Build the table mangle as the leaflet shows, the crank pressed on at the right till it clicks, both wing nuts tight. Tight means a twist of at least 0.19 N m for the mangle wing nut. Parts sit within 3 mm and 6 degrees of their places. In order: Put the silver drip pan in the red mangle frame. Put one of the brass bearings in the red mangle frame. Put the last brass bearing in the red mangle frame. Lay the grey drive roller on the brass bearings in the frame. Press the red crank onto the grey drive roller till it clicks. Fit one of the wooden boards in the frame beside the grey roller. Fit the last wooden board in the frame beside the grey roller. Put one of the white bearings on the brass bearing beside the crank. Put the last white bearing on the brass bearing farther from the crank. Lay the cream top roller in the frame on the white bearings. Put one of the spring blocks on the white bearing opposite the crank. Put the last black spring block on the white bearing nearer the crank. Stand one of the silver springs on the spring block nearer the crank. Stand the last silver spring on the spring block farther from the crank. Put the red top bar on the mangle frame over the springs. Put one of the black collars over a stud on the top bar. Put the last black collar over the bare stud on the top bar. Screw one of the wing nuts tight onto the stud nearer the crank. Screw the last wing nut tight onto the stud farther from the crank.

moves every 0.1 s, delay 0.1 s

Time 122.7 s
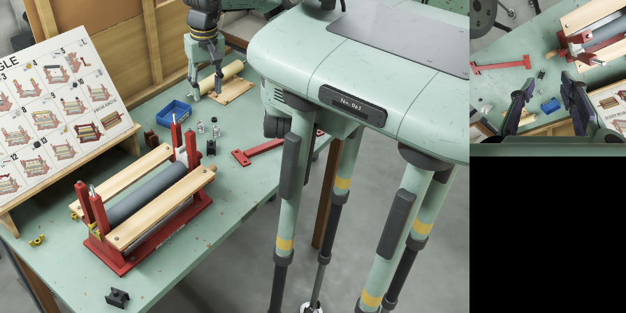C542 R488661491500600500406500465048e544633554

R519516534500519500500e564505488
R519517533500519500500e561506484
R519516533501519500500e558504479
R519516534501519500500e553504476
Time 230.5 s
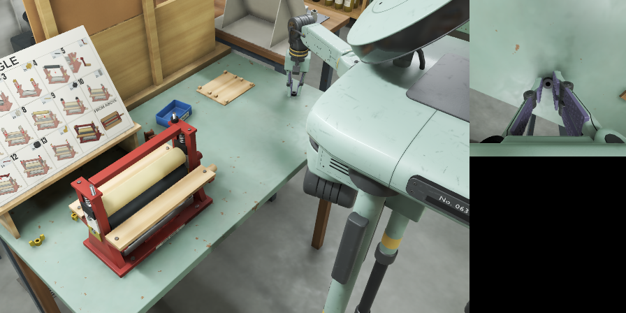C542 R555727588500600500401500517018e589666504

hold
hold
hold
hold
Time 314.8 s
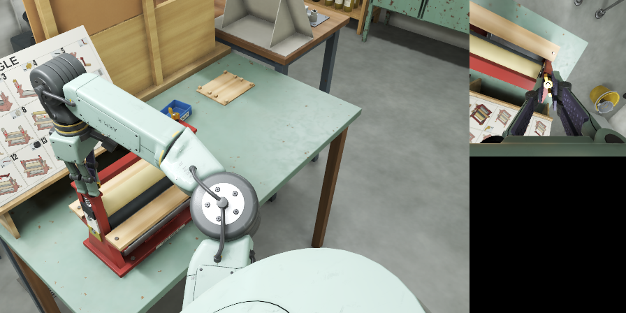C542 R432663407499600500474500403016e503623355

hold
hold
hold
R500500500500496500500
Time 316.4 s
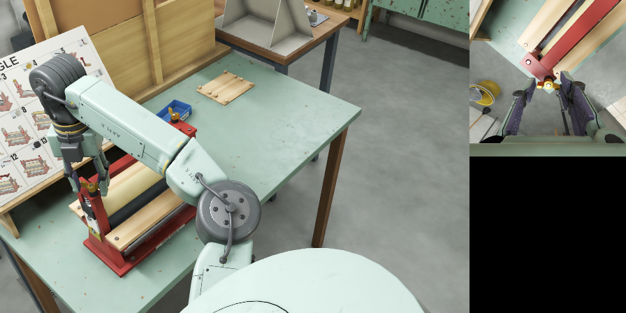C542 R432663407500600499596500527044e503634361

R500500500501444501500
R500500500501443500500e500502501
R500500500501444500500e501498499
R500500500500443500500
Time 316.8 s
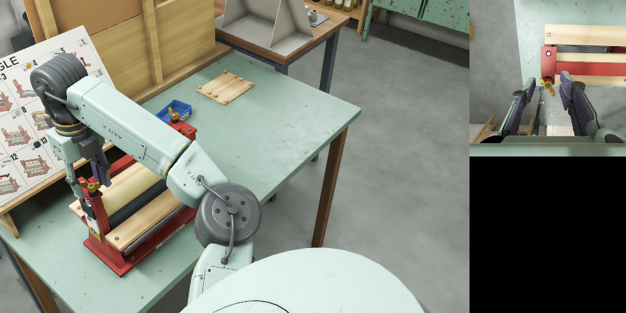C542 R432663407499600500545500589044e503635362

R501500500500442500500
R500500500500443500500e500500500
R499500500501444500500e501495498
R500500500501443500500
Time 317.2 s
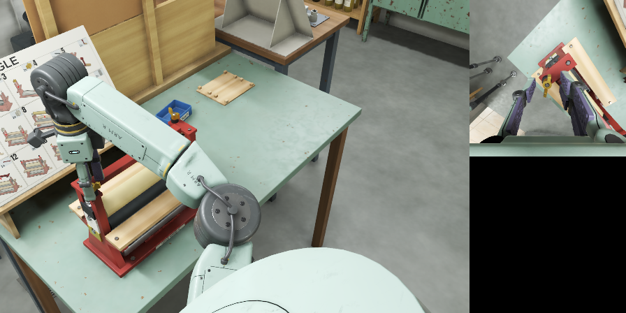C542 R432663407499600499464500593044e503635362

R500501500500442500500
R500500500500443500500e500500500
R500500500500442500500e500495498
R500499500501444500500
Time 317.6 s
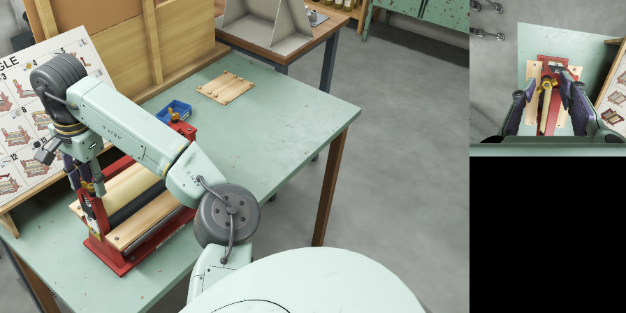C542 R432663407499600499406500535044e503635362

R500500500501444500500
R500500500500443500500
R500500500500443500500
R500500500500446500500
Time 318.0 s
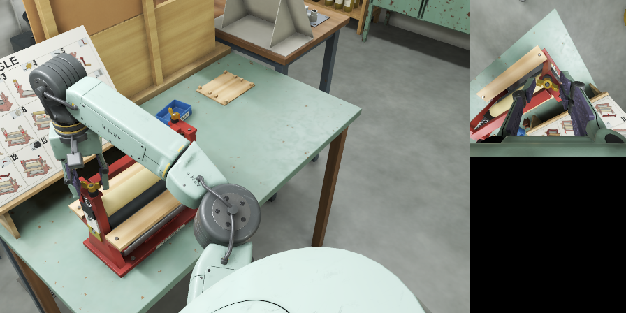C542 R432663407500600499411499455044e502637363

R500501500500466500500
hold
R500500500500498500500
R500499500500500500460
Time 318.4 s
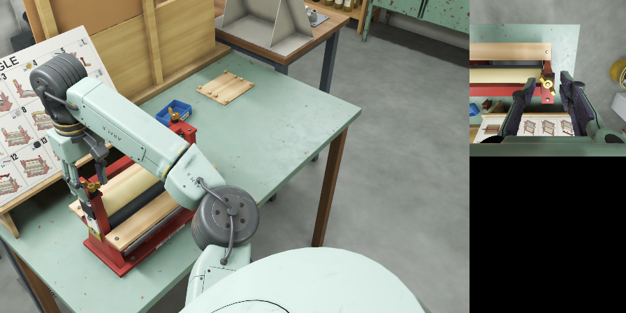C542 R432663407500600499436499423044e502638363

R500500500500500500460
R500500500500500500460
R500500500500500500460
hold
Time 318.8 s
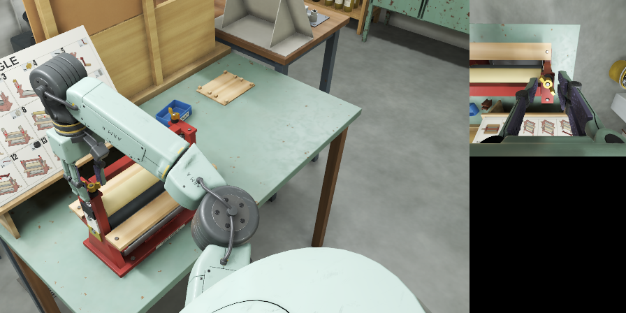C542 R432663407499600499436499423029e502638363

hold
hold
hold
hold
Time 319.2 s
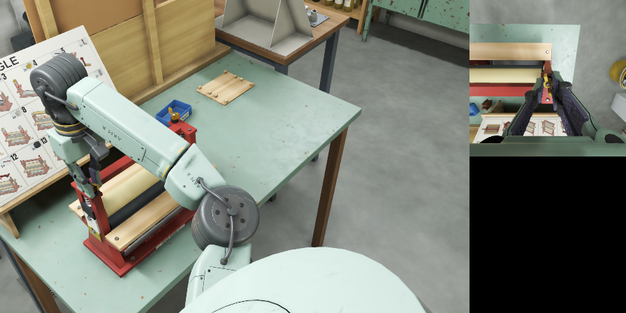C542 R432663407500600499436499423014e502638363

hold
R499500500500504500500
R499500500500523500500
R499500500500544500500
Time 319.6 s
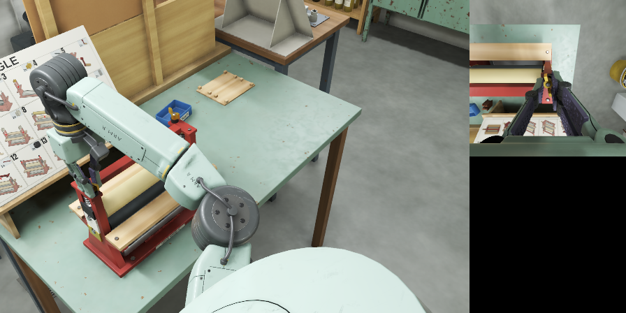C542 R432663407500600499432500427014e502638363

R499500500500555500500
R499500500500557500500
R499500500500557500500
R499500500500557501500
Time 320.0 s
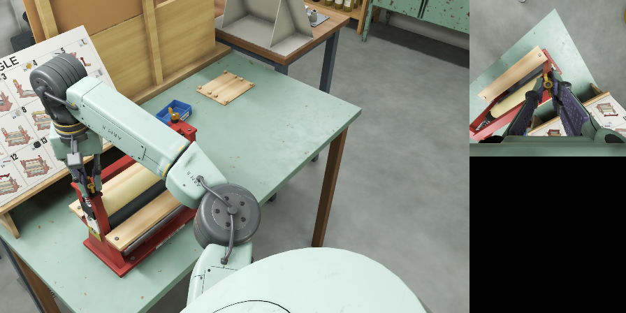C542 R432663407500600500400500496013e503635362

R498500500500558501500
R498500500500558500500
R498500500500557500500
R498500500500558501500
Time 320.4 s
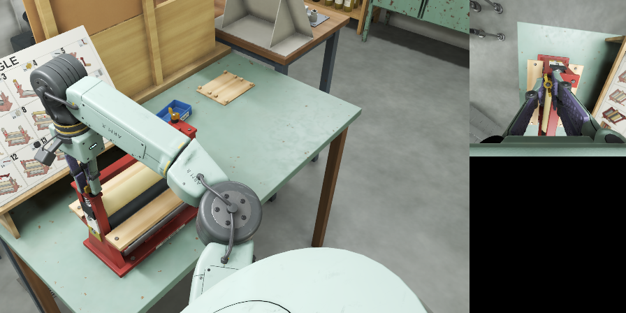C542 R432663407500600500429500571013e503632360

R498500501500558501500
R498500501500557500500
R498500501500558500500e499487494
R498500501500558501500
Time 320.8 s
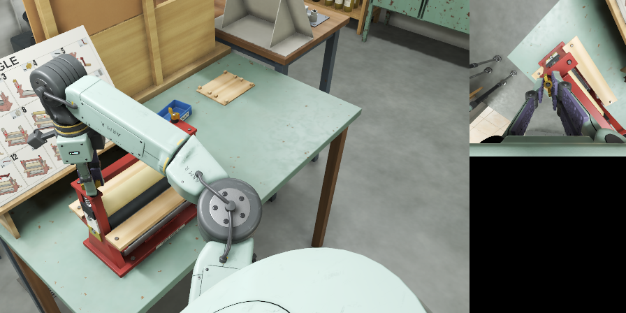C542 R432663407500600499506501600013e503628358

R498500501500557501500
R498500501500558500500
R499500501500558500500e499499500
R499500501500557500500
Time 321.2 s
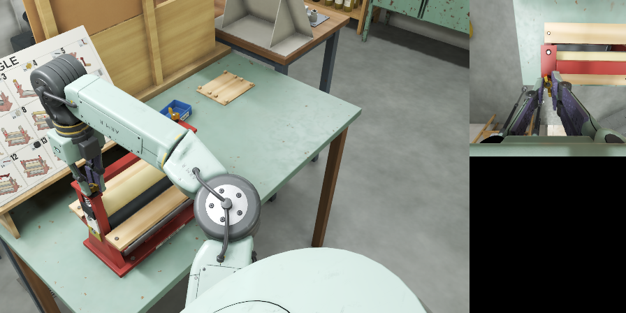C542 R432663407500600499577501563013e504625357

R499500501500558500500e499503502
R499500501500557500500
R499500501500557500500e499499500
R500500501500559500500e499502502
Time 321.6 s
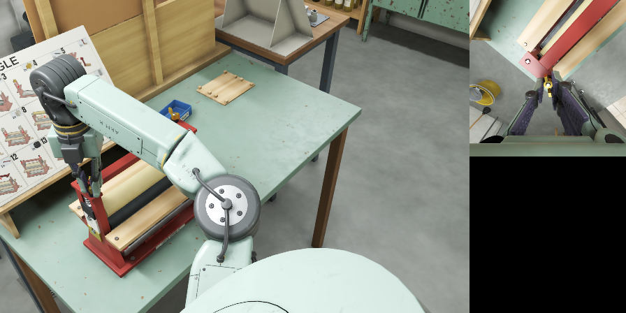C542 R432663407499600500599501484013e504625357

R500500501499557500500
R500500501499558500500e499500500
R500500501499558500500e499501501
R500500500499557500500
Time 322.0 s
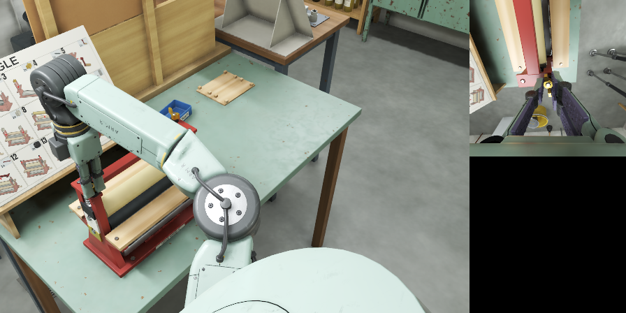C542 R432663407499600500555500416013e504625357

R500500500499557500500
R500500500499553500500
R500500500499535500500
hold
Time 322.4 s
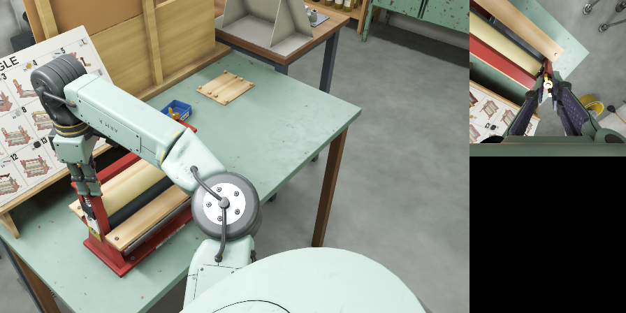C542 R432663407499600500480500402013e504622355

hold
R499500500500500500500
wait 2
R499500500500500500531
hold
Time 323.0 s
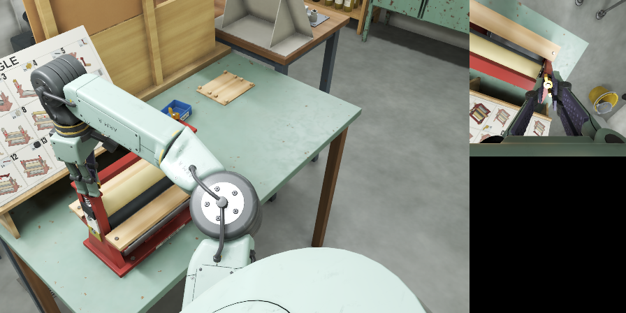C542 R432663407499600500475500403013e503621355

hold
hold
hold
hold
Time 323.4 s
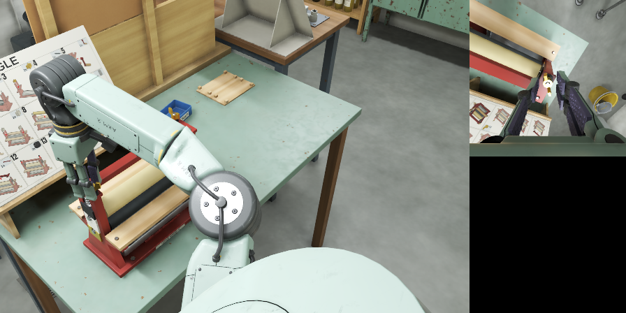C542 R432663407499600500475500403041e503621355

hold
hold
R500500500500496500500
R500500500500477500500
R500500500500456500500
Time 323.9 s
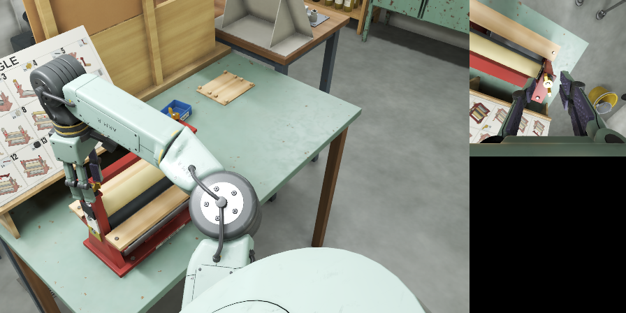C542 R432663407499600500481500402044e503622355

R500500500500445500500
R500500500501443500500
R500500500501443500500
R500500500500444500500
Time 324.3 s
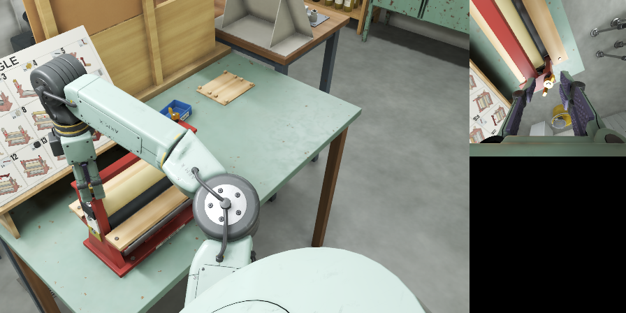C542 R432663407499600500557501418044e504627358

R500500500500443500500
R500500500500443500500
R500500500501443500500
R500500500501443500500
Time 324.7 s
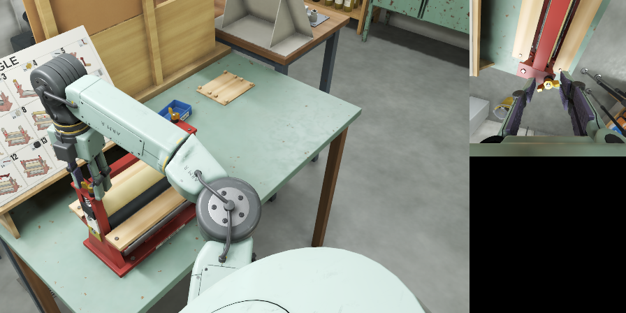C542 R432663407499600499599501486044e503631360

R500501500501443500500
R500500500500442500500
R500500499500442500500
R500500500500443500500
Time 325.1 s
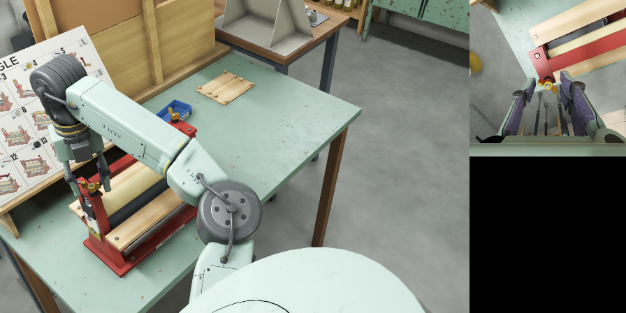C542 R432663407499600500576501565044e503634361

R500500500500444500500
R500500500500443500500e500500500
R500501500501443500500
R500500500501442500500
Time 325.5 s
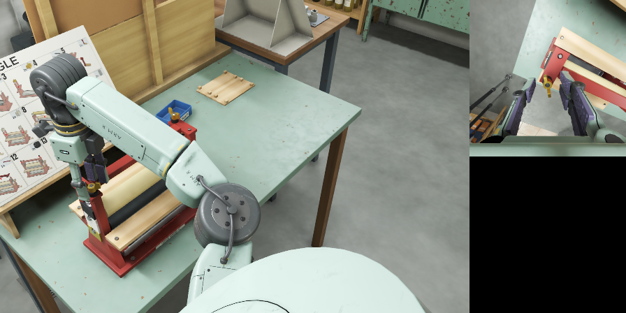C542 R432663407500600499504501600044e503635362

R500500500500443500500e499504501
R500500500500444500500e500495498
R500500500500444500500
R500499500500443501500
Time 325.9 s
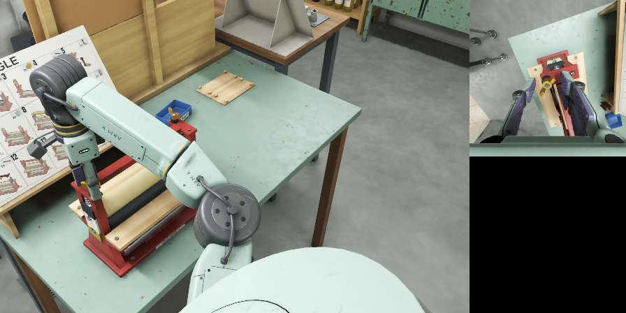C542 R432663407500600500428500570044e503635362

R500500500500443501500e500503501
R500501500501444500500e501495498
R500500500501442500500
R500500500501443500500
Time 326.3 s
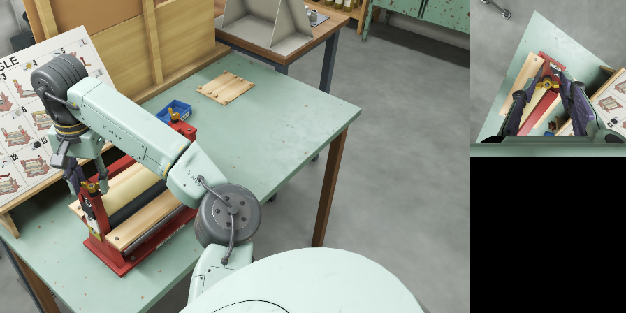C542 R432663407499600500400499494044e503635362

R500500500500442500500
R500500500500447500500
R500500500500466500500
hold
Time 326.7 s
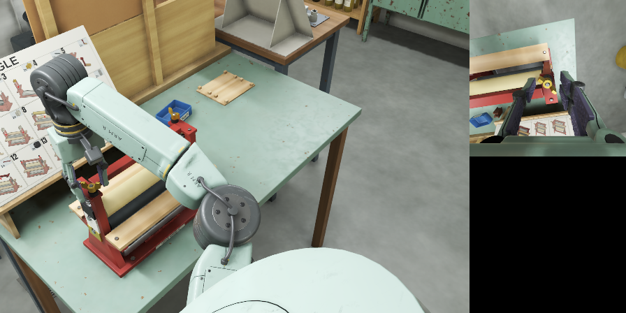C542 R432663407499600499434499425044e502638363

hold
R500500500500500500460
R500499500500500500460
R500500500500500500460
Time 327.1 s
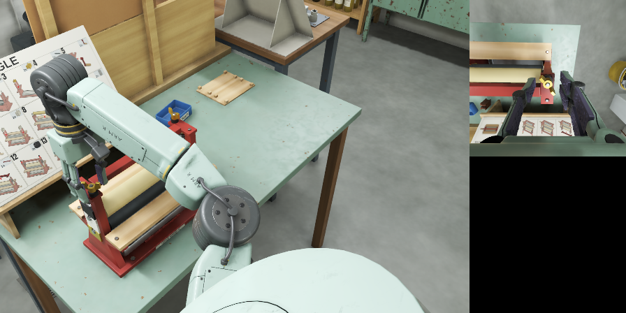C542 R432663407499600499437499422041e502638363

R500500500500500500462
hold
hold
hold
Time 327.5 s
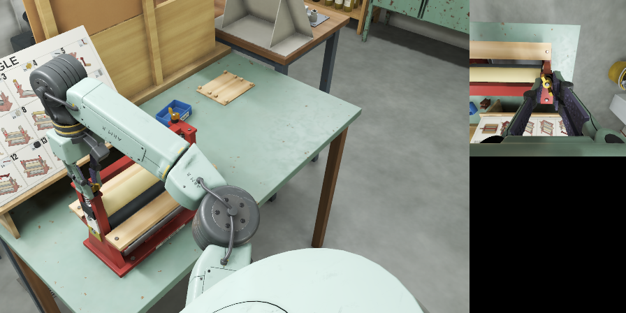C542 R432663407500600499437499422015e502638363

hold
hold
hold
R499499500500504500500
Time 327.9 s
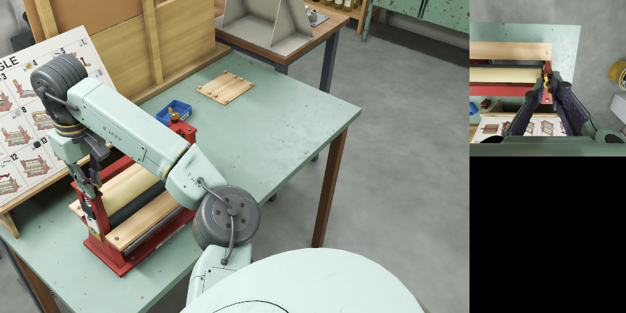C542 R432664407500600499437499422013e502638363

R499500500500522500500
R499500500500541500500
R499500500500551500500
R499500500500554500500
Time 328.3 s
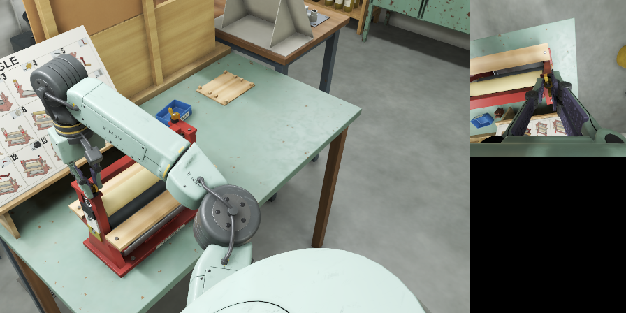C542 R432664407500600500412500453013e503636362

R499500500500553500500
R499500500500554500500
R498500500500554500500e500489496
R498500500500554500500
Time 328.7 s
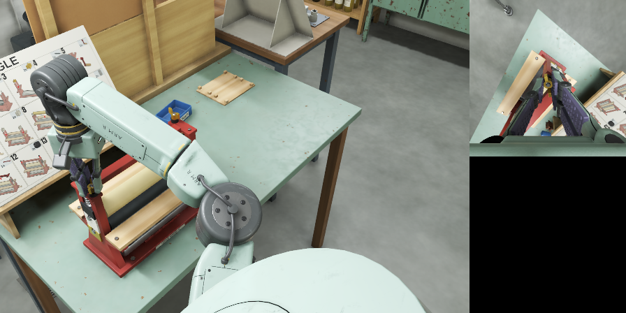C542 R432664407500600500404500528013e503633361

R498500500500554501500
R498500500500554501500
R498500501500554501500
R498500501500554500500
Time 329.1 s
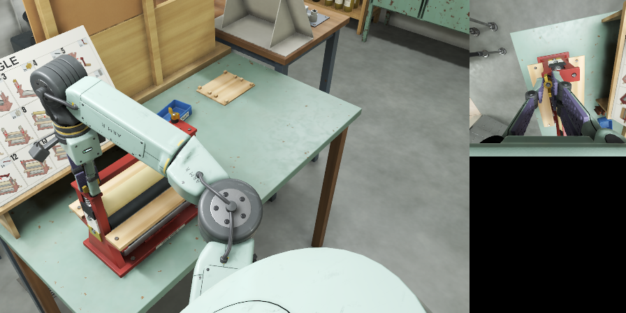C542 R432664407500600500452500588013e504629359

R498500501500554500500
R498500501500553501500
R498500501500554501500
R498500501500554500500e499497499
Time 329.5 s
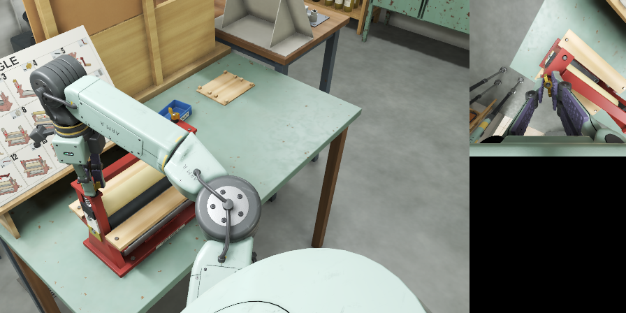C542 R432664407500600499528501596013e504626357

R499500501500554500500
R499500501500554500500
R499500501500553500500e499502501
R499500501500554500500
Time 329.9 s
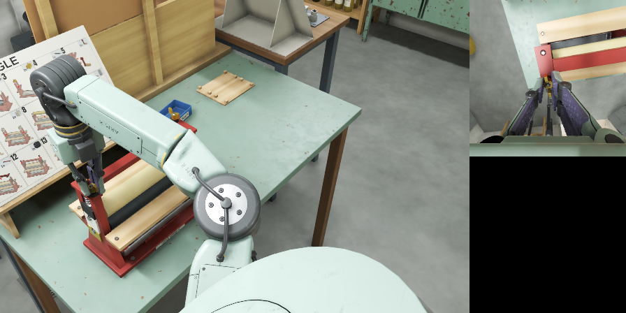C542 R432664407500600500587501549013e504625357

R499500501500554500500e499500500
R499500501500555500500e500502501
R500500501500554500500
R500500501499554500500e499501501
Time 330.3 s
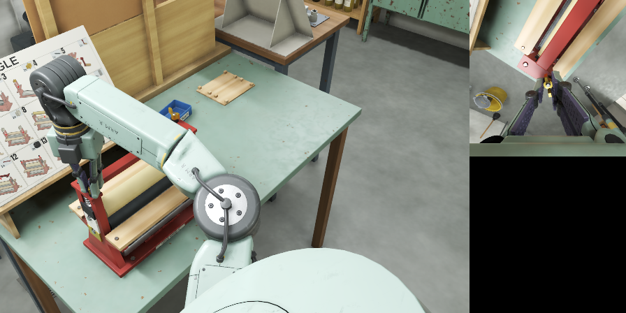C542 R432664407499600500596500473013e504625357

R500500501499554500500e499503502
R500500501499553500500
R500500500500553500500e500498499
R500500500500554500500e499501501
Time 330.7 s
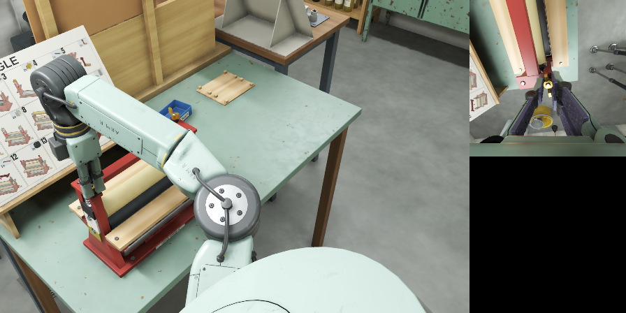C542 R432664407499600500549500413013e504625357

R500500500499554500500
R500500500499549500500
R499500500499531500500
R499500500499512500500
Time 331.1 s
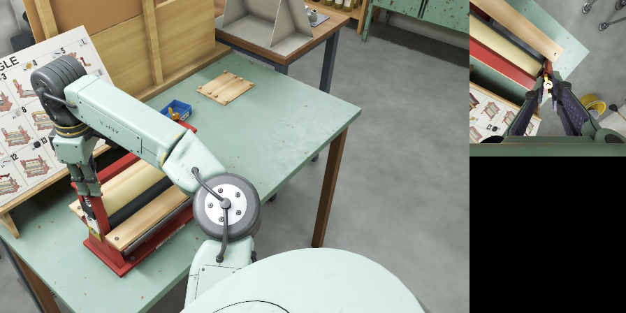C542 R432664407499600500479500402013e504623356

hold
hold
R499500500500500500531
hold
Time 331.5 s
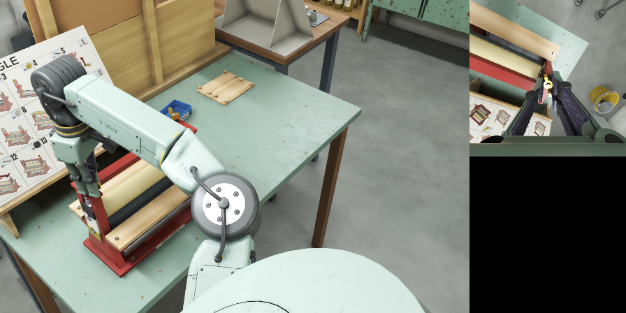C542 R432664407499600500474500403013e504623356

hold
hold
hold
hold
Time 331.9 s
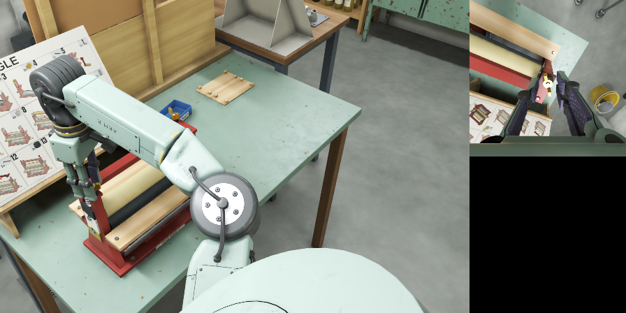C542 R432664407499600500474500403041e503623356

R500500500500496500500
R500500500500478500500
R501500500500459500500
R500500500500450500500
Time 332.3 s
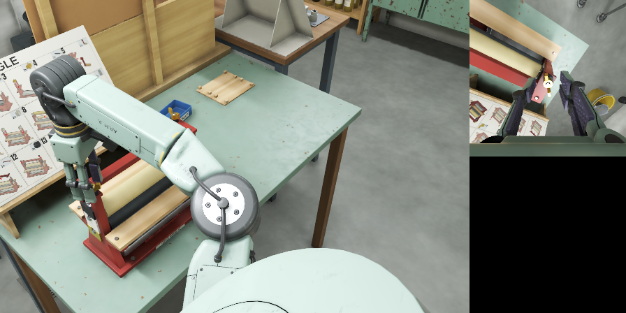C542 R432664407499600500496500400044e503625357

R500500500500448500500
R500500500501447500500
R500500500501447500500
R500500500500447500500
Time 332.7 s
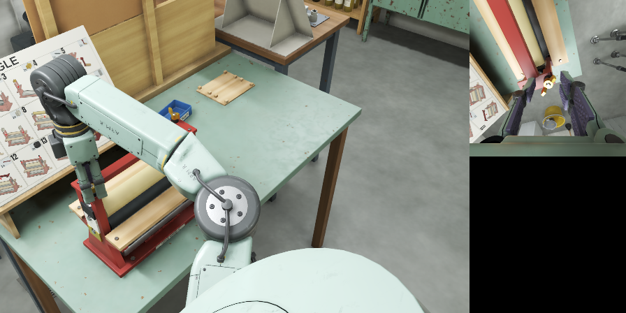C542 R432664407499600500566500425044e504628359

R499500500500447500500
R500501500500448500500
R500500500500447500500
R500500500500447500500
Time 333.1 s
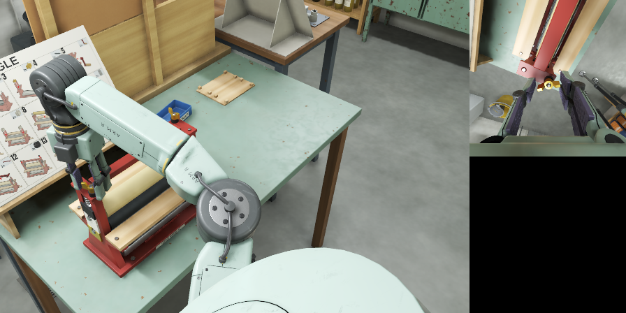C542 R432664407500600499600500493044e503632360

R500500500501447501500
R500500499501447501500
R500500500500451500500
R500500500500469500500
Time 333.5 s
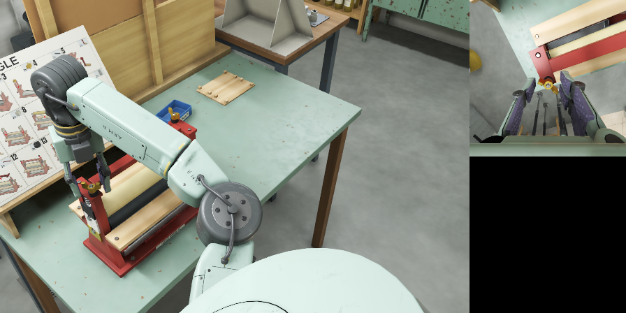C542 R432664407499600500577501564044e503635361

R500500500500488500500
hold
R500500500500500500460
R500501500500500500460
